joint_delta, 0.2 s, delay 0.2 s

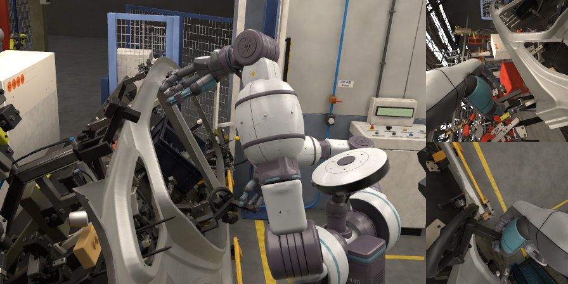R joints 124 58 -108 116 -68 79 -20, 569 -167 1220, 11 74 -66, -25 -63 -74, 16, tips 16 36 152, 30 72 155, 6 73 154. L joints 45 132 27 84 115 -87 -46, 250 559 1912, 48 68 -56, -84 54 -6, 50, tips 22 -23 153, 30 -93 154, 6 -93 155. Torso joints 556. Camera -609 1303 2211, 65 -68 -35, -71 -70 5

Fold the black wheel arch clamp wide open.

R503499501506498503513503t499499500i500501500m500501500 L501500500500500499500499t501501500i500500500m500499500
